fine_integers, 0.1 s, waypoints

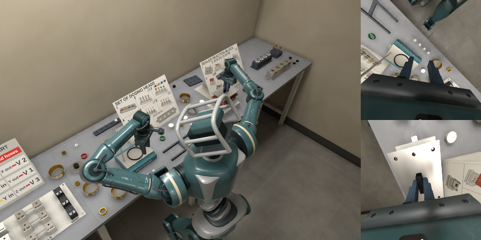R 503 -566 992, 1 1 -100, 99 12 1, 14. L 304 179 1091, 0 -1 -100, -60 80 -1, 37. Base. Camera -445 514 2094, 57 -42 -71, -59 -81 0
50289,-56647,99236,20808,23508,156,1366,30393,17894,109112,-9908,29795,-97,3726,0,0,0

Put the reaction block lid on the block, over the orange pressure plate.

50366,-56412,98601,20893,23475,127,759,30366,17925,109111,-9908,29794,-106,3726,16,-47,-2
